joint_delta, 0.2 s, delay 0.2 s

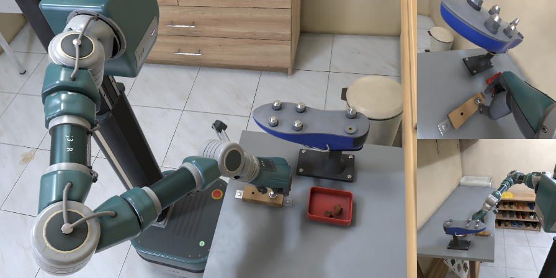R joints 64 70 -94 126 -142 43 -135, 432 -163 65, 1 0 -100, 87 50 1, 15, tips 15 25 124, 15 68 125, 6 43 74, -10 40 66, -22 40 59. Torso joints 723. Base. Camera 545 -635 896, -29 55 -78, 95 28 -16

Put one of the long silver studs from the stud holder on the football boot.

R490491492482498485487499t500500500i500500500m500500500r500500500l500500499 B500500500
